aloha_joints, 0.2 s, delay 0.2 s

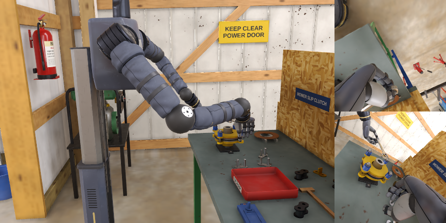R joints 39 19 -54 79 69 -48 -38, 546 26 125, 7 20 -98, 33 92 21, 18, tips 15 30 125, 21 63 125, 4 63 125, -12 64 122, -27 66 109. L joints 43 74 -94 107 -6 -45 -70, 478 454 122, 94 30 -14, 13 6 99, 0, tips 16 -40 123, 20 -51 124, 4 -55 126, -13 -53 122, -28 -69 109. Torso joints 926. Base. Camera 278 -1216 553, -4 97 -24, 100 4 -3
[0.756, 1.298, -1.648, 1.868, -0.105, -0.781, -1.217, 0.00, 0.016, -0.040, 0.123, 0.020, -0.051, 0.124, 0.004, -0.055, 0.126, -0.013, -0.053, 0.122, -0.028, -0.069, 0.109, 0.676, 0.335, -0.950, 1.372, 1.196, -0.837, -0.658, 0.18, 0.015, 0.030, 0.125, 0.021, 0.063, 0.125, 0.004, 0.063, 0.125, -0.012, 0.064, 0.122, -0.027, 0.066, 0.109, 0.926, 0.000, 0.000, 0.000]

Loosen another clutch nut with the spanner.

[0.742, 1.253, -1.644, 1.835, -0.123, -0.799, -1.193, 0.00, 0.019, -0.066, 0.111, 0.020, -0.040, 0.119, 0.005, -0.045, 0.121, -0.012, -0.046, 0.120, -0.028, -0.069, 0.109, 0.676, 0.335, -0.950, 1.370, 1.198, -0.837, -0.660, 0.18, 0.015, 0.030, 0.125, 0.021, 0.063, 0.125, 0.004, 0.063, 0.126, -0.012, 0.063, 0.122, -0.027, 0.066, 0.109, 0.927, 0.000, 0.000, 0.000]
